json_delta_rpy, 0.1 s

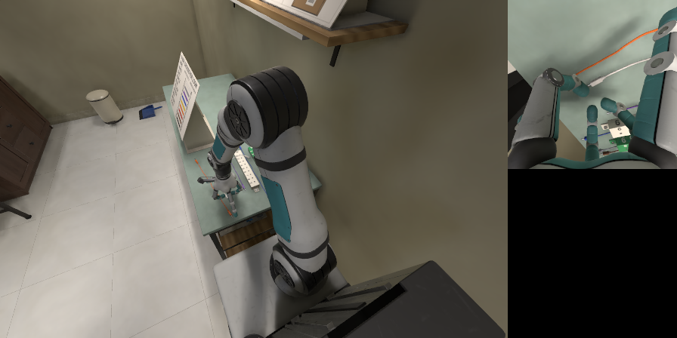R 463 75 41, 0 0 -100, 25 -97 0, 27, tips 0 -21 132, 113 -36 129, 13 17 132, -13 17 132, -112 -36 129. Base. Head -25 51. Camera 9 155 780, 57 -27 -78, -42 -91 0

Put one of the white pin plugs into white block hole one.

{"arm": {"position": {"x": 3.7, "y": 1.2, "z": -10.9}, "rotation": {"roll": 0.2, "pitch": 0.0, "yaw": -0.4}}}
